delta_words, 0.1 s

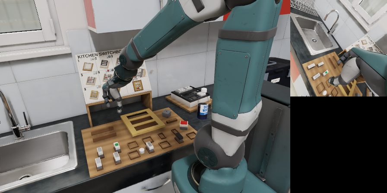R -142 338 648, -1 100 1, -70 -2 71, 36, tips 15 12 124, 16 82 126, 6 44 74. Base. Camera 652, -2 42 91, 100 6 0

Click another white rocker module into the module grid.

R right 28 down 31 away 19 cw 4 open 1t500499500i499500500m500500500 B500500500
